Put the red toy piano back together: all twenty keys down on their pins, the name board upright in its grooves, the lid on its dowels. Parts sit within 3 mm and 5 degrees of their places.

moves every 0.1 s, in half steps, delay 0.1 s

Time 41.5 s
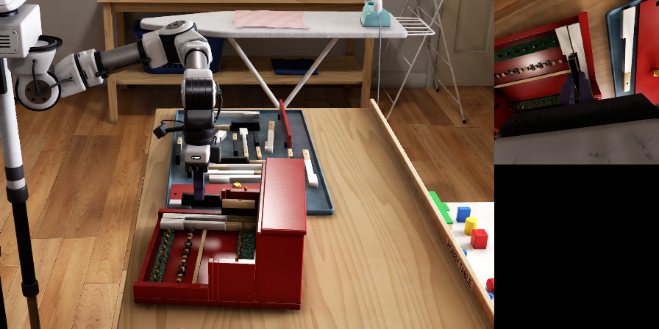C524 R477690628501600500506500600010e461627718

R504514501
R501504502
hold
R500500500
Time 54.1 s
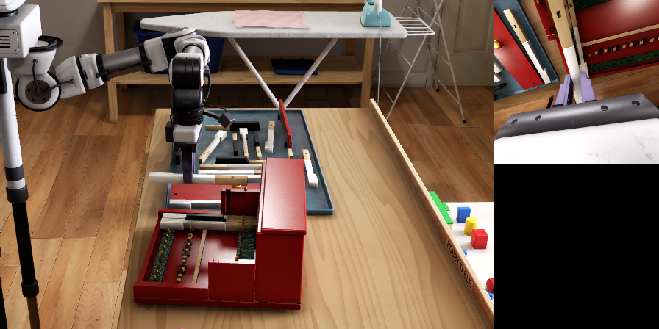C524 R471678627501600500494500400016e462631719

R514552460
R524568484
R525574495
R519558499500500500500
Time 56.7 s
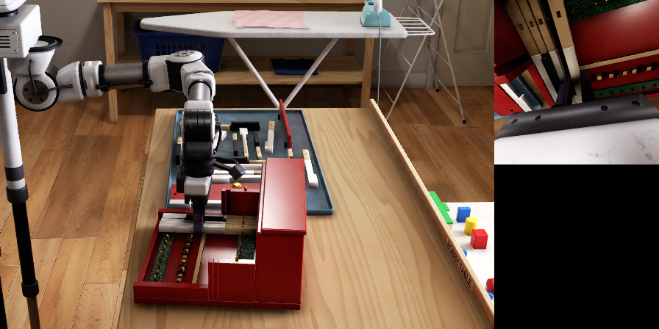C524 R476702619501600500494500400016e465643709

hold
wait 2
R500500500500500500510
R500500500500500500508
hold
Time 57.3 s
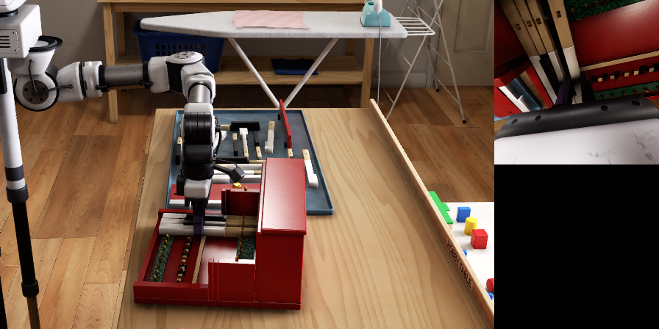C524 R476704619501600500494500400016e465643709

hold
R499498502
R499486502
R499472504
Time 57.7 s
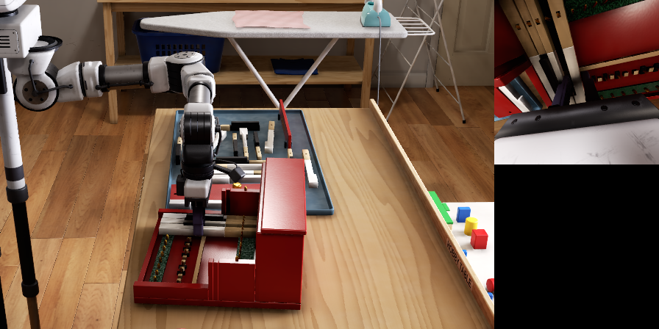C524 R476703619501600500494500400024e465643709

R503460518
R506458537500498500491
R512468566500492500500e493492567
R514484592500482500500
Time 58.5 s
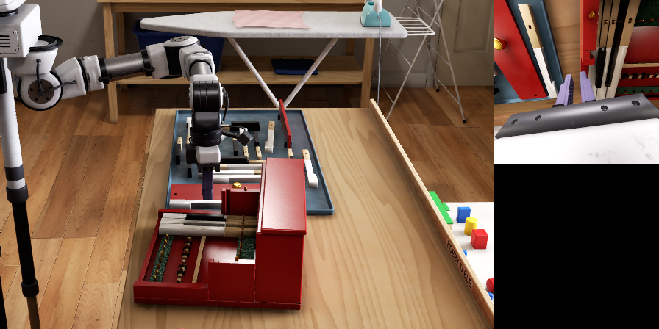C524 R480694644501600500519500402015e461639732

R515504598502424501500
R514502594502424501500
R514502587500424500500
R512502585500424500500
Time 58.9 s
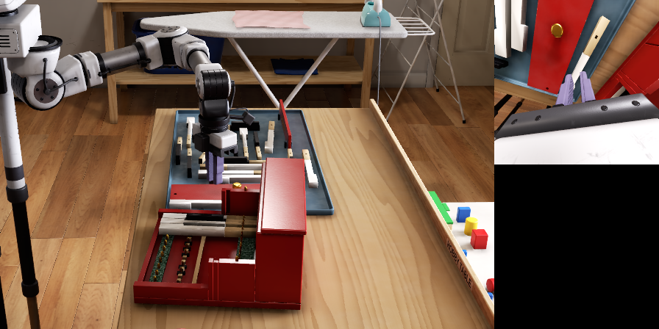C524 R483695665501600501567500426015e453637750

R513504583500426500500
R512504581500426500500
R512502579500424500500
R512502579500424500500
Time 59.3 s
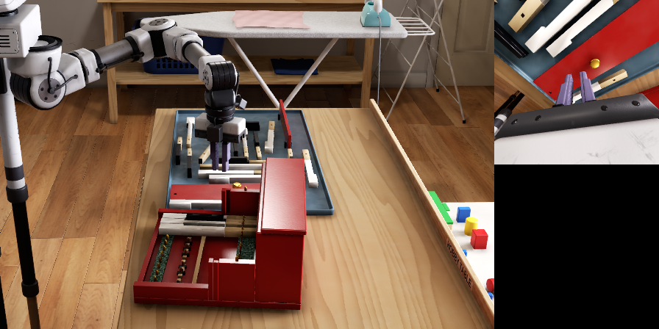C524 R486696682501600500596499472015e444636763

R512502579499424502500
R512502579499424502500
R512502581500424500500
R512502581502426501500e456498537
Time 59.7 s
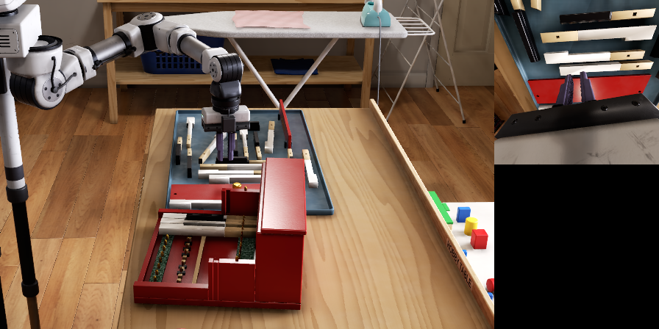C524 R489696699500600500596500527015e435634772

R513502583502426501500
R514504586500424500500
R515502590500424500500
R513502596500424500500
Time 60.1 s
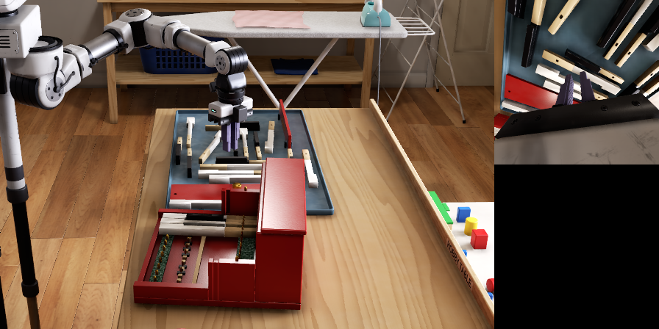C524 R492697716500600500568500574015e426633779

R514502602500426500500
R516504607500430500500
R518504610500436500500
R517504611502448501500
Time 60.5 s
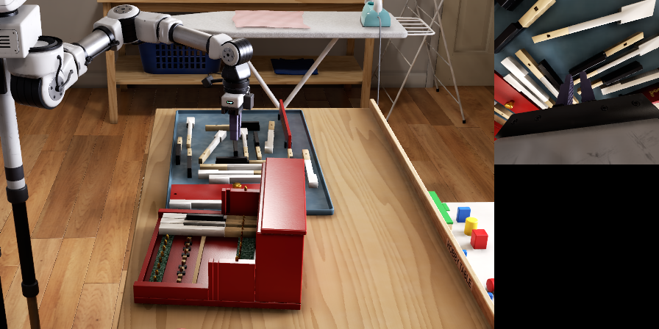C524 R495697737500600499520501598015e417633784

R517504611502470501500
R517504611
R515506611
R514506608501500498500
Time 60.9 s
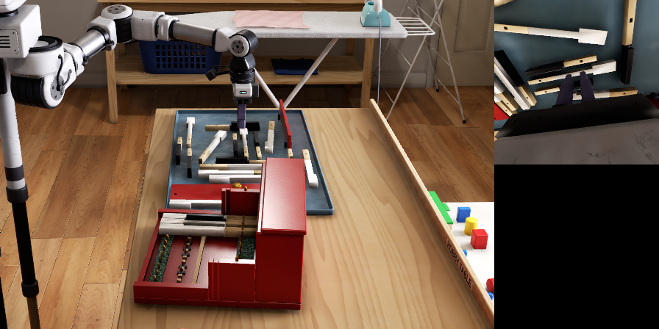C524 R499698761499600500495500600015e412634786

R513510596
R513512577
R509514548
R505514526
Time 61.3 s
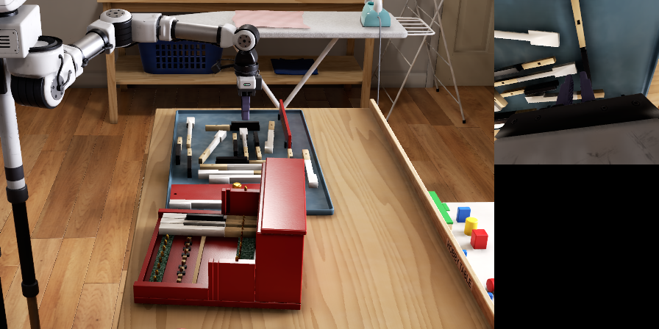C524 R502700781500600500495500600015e411637787

R501508511
hold
R500500500
hold
hold
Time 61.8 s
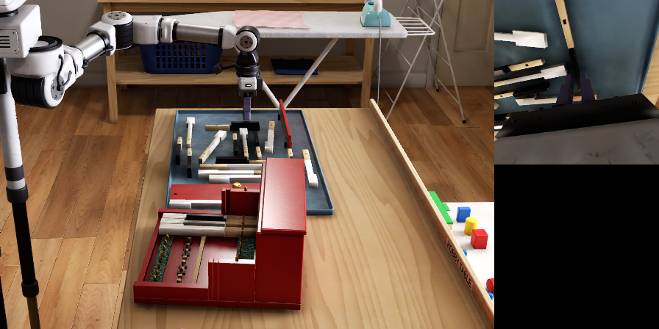C524 R502702785500600500495500600015e412638788

R499512502
R499522502
R499524502
R500518500
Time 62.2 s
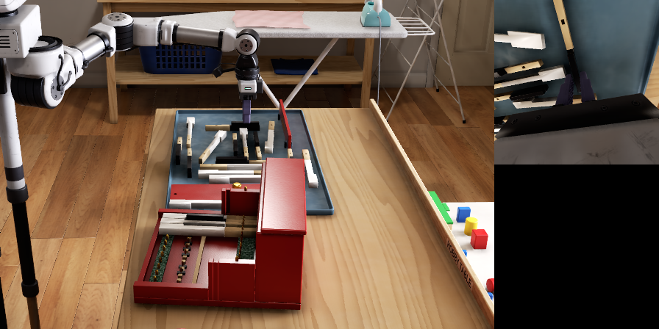C524 R502705785500600500495500600015e412639788

hold
hold
R500500500502500501492
hold
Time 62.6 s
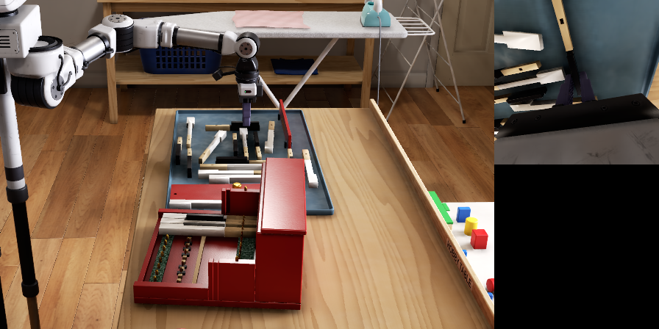C524 R502706785500600500495500600015e412640788

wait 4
R500500500500500500496
hold
hold
R500486500
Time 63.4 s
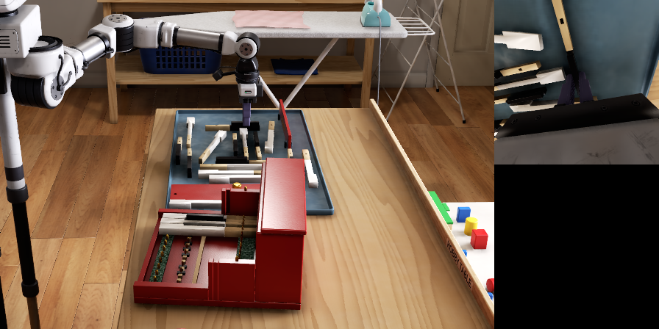C524 R502706785500600501495499600010e412640788

R499472498
R497460482
R493456460498502499500
R489460432500506500500
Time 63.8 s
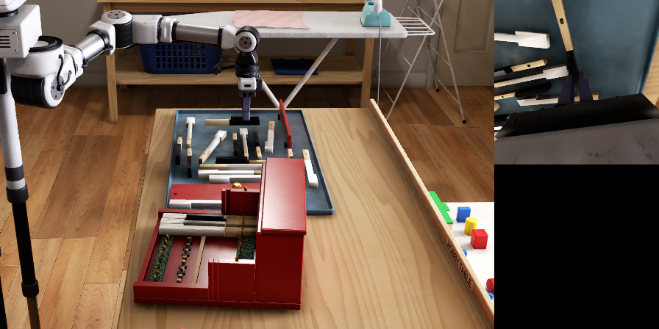C524 R502700782500600501495499600010e411637788

R484468408499512502500
R479478394499530502500
R480482390500548500500e503492497
R480484390500560500500e510496495
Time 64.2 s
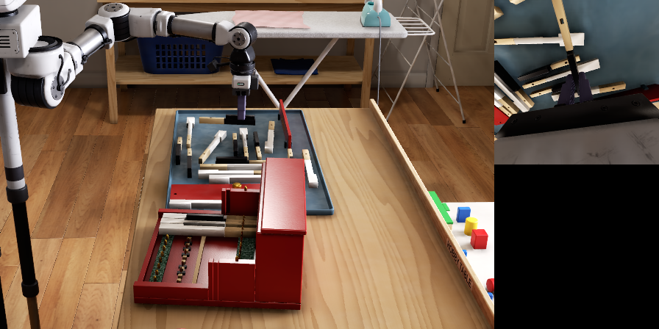C524 R498694763500600501511499599010e411632787

R480484390499568502500e519498491
R479484394499574502500
R480486398498576501500
R483486403498576501500
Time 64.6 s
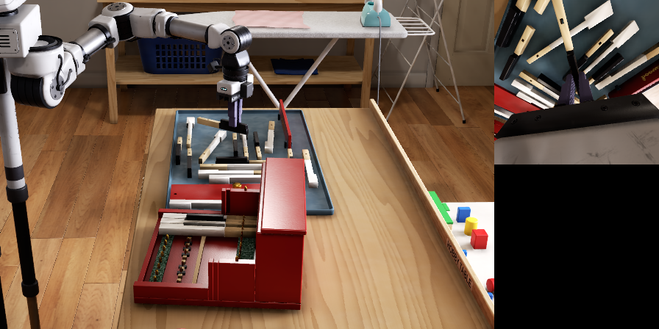C524 R494691740500600501558499582010e414631785

R484486408500576500500
R485488410500576500500
R484488412500576500500
R484488414499576502500
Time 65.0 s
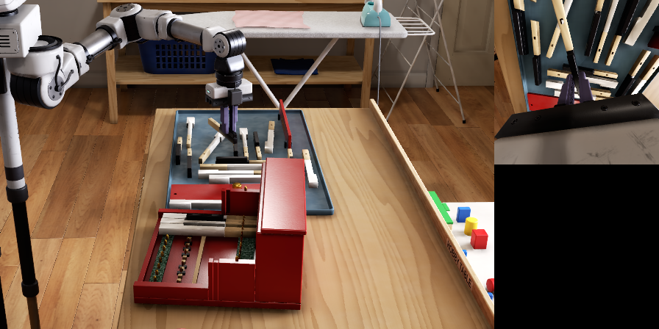C524 R490688721500600501592499538010e421631781

R484488414499576502500
R486488414498574499500
R485488416498576499500
R483488416500576500500
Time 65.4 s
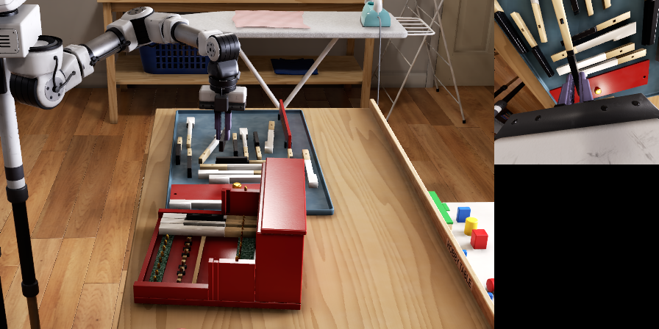C524 R487685703501600501599499484010e430632775

R484486414500576500500
R483488409499576502500
R484486408499576502500
R482486405500576500500
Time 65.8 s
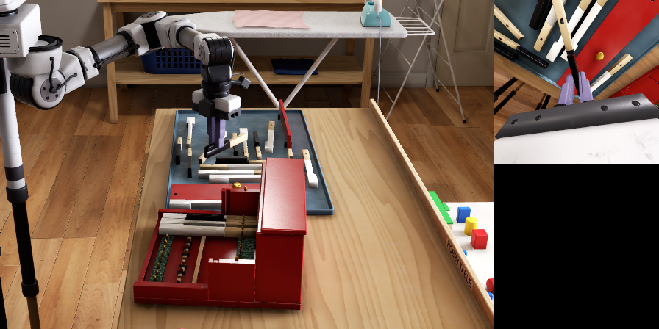C524 R483683684500600501575500434010e440632766

R481486401500574500500
R481486396500574500500
R480484392498572499500
R480484390498564499500
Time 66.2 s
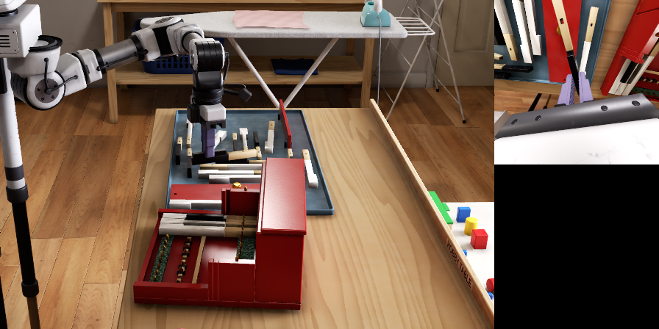C524 R479680663501600501529501404010e451632751

R481484388500554500500
R479484387500536500500
R479486389498518499500
R484492399498506499500
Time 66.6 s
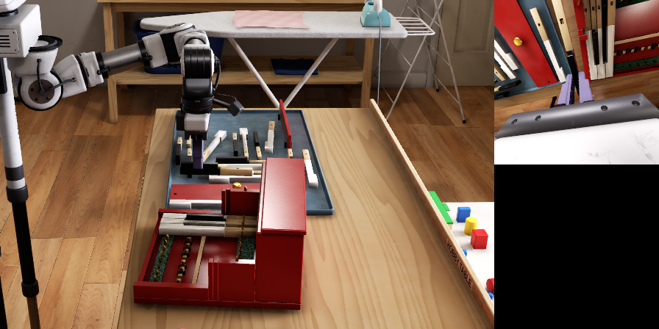C524 R474676640501600501496501400010e460631731

R491506412
R502530438
R512554466
R520570487
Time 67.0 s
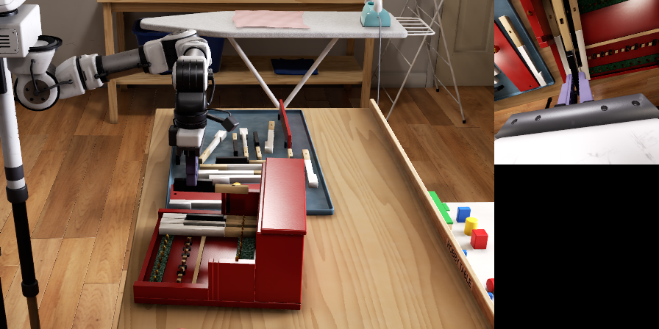C524 R473680623501600501494501400010e463631714

R522570496
R517556499
R512534501
R506516500
